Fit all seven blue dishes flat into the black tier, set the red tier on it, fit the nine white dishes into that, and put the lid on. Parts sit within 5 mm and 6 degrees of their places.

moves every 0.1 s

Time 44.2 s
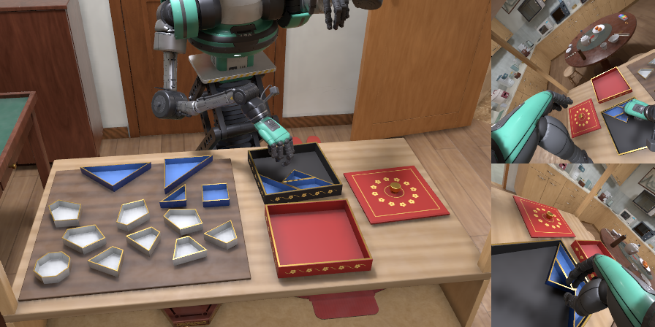C536 R529723560510599494571489431014t515533624i524561626m506562626r490541565l478539559e439709620 L552623587500600500464500593096t515512623i521394624m504394625r487393622l472396602e598625652

R447498506501499502500
R447500506501499502500
R447500506502499502500
R447500507502499502500
R447500506
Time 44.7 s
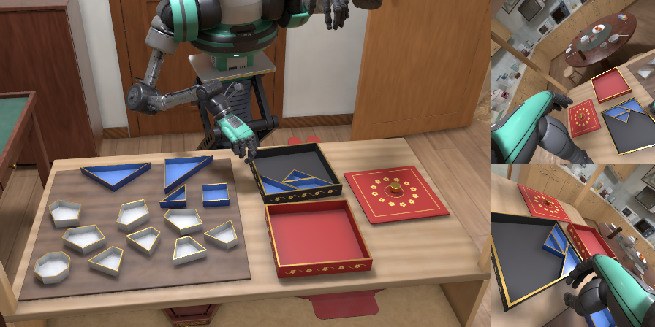C536 R501722563508600496573492432014t515533624i524561626m506561626r490540566l478539560e417708627 L552623587500600500464500593096t515512623i521394624m504394625r487393622l472396602e598625652

R447500506501499502500
R447500506501499502500
R448500506501499502500
R448500506502499502500
R448500506e473485528
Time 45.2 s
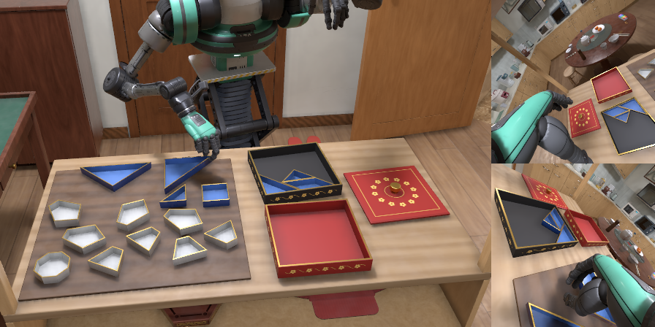C536 R474722566505600498574495433014t515533624i524561626m506561626r490540566l478539560e396701639 L552623587500600500464500593096t515512623i521394624m504394625r487393622l472396602e598625652

R448500506501499502500e478488530
R451501505501500503500e484490528
R457502504501500503500e489492523
R468505503
R481510502
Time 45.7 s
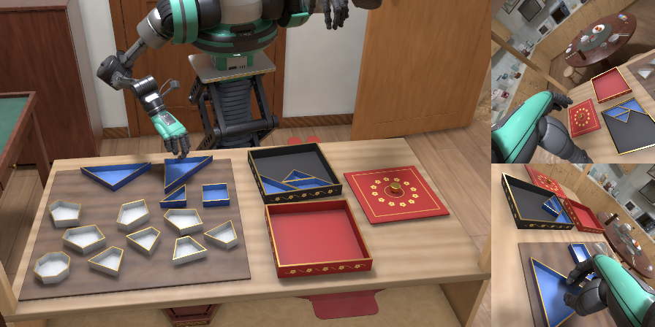C536 R450724569502600499574498433014t515533624i524561626m506561626r490540566l478539560e389696653 L552623587500600500464500593096t515512623i521394624m504394625r487393622l472396602e599625652

R491509501
hold
R500501500
hold
hold
R500504500
